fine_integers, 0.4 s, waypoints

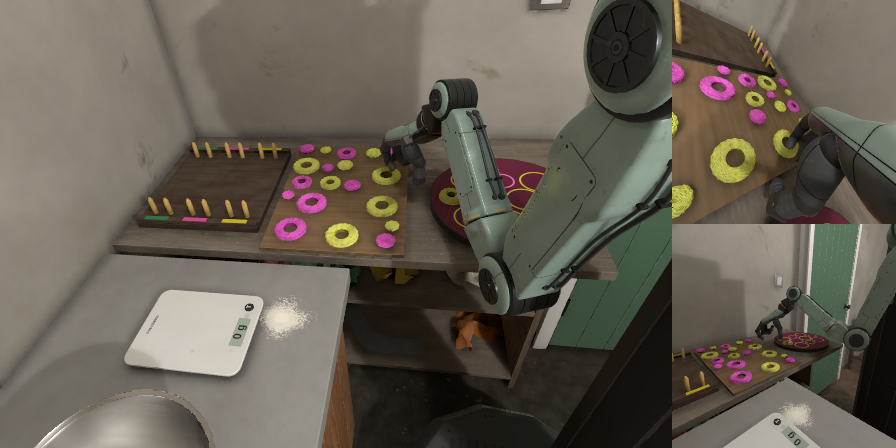R 350 -433 65, -1 0 -100, 70 -71 -1, 35, tips 21 19 134, 21 93 136, 8 52 89, -13 48 79. Base. Camera 251 389 642, 24 -72 -66, -97 -25 -8
34959,-43251,6505,-29010,-11916,91,3455,2063,1916,13405,2088,9325,13571,788,5237,8918,-1349,4810,7927,0,0,0

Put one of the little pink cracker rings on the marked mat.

50045,-44018,6444,-28609,-12864,23,3442,2074,1967,13372,2089,9342,13575,790,5236,8893,-1352,4811,7921,0,0,1
